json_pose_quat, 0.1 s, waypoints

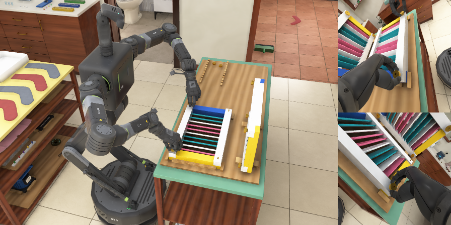R 384 -188 75, 0 0 -100, 97 26 0, 17, tips 13 32 123, 24 63 124, 7 64 124, -10 41 61, -21 40 56. L 386 195 75, 0 0 -100, -48 88 0, 16, tips 19 -32 124, 24 -64 125, 6 -62 124, -10 -40 61, -21 -39 55. Base. Camera 697 -1221 1171, -23 74 -63, 96 28 -3
{"right": {"position": [0.384, -0.188, 0.075], "rotation": [0.000, -0.610, -0.793, 0.001], "gripper": 0.017, "thumb": [0.013, 0.032, 0.123], "index": [0.024, 0.063, 0.124], "middle": [0.007, 0.064, 0.124], "ring": [-0.010, 0.041, 0.061], "little": [-0.021, 0.040, 0.056]}, "left": {"position": [0.386, 0.195, 0.075], "rotation": [0.001, -0.245, 0.969, -0.002], "gripper": 0.016, "thumb": [0.019, -0.032, 0.124], "index": [0.024, -0.064, 0.125], "middle": [0.006, -0.062, 0.124], "ring": [-0.010, -0.040, 0.061], "little": [-0.021, -0.039, 0.055]}, "base": [0.000, 0.000, 0.000]}

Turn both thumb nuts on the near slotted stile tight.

{"right": {"position": [0.384, -0.188, 0.076], "rotation": [0.000, -0.709, -0.705, 0.001], "gripper": 0.003, "thumb": [0.018, 0.060, 0.111], "index": [0.021, 0.048, 0.119], "middle": [0.006, 0.048, 0.117], "ring": [-0.010, 0.041, 0.059], "little": [-0.020, 0.041, 0.054]}, "left": {"position": [0.385, 0.194, 0.075], "rotation": [0.001, -0.112, 0.994, -0.002], "gripper": 0.000, "thumb": [0.018, -0.059, 0.111], "index": [0.021, -0.048, 0.120], "middle": [0.006, -0.049, 0.118], "ring": [-0.010, -0.041, 0.058], "little": [-0.021, -0.040, 0.053]}}
